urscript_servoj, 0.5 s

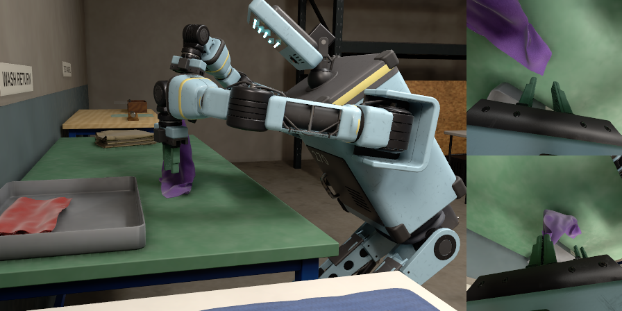R joints 144 62 -69 98 102 -110 -14, 497 -360 284, 26 13 -96, -80 58 -15, 2. L joints 133 0 -89 65 -81 91 -91, 563 -60 90, -1 -6 -100, -40 92 -5, 31. Torso joints 288. Base. Camera 681 1213 339, -22 -96 -17, -97 23 1
servoj([2.5209, 1.0868, -1.1980, 1.7190, 1.7860, -1.9222, -0.2476]) # right
rq_move(250) # right
servoj([2.3190, -0.0074, -1.5563, 1.1363, -1.4125, 1.5906, -1.5800]) # left
rq_move(184) # left
set_torso([0.288])
set_base([0.000, 0.000, 0.0000])

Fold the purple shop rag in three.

servoj([2.5205, 1.0877, -1.1977, 1.7186, 1.7868, -1.9218, -0.2479]) # right
rq_move(251) # right
servoj([2.3102, -0.0947, -1.5799, 1.0496, -1.4325, 1.6106, -1.6946]) # left
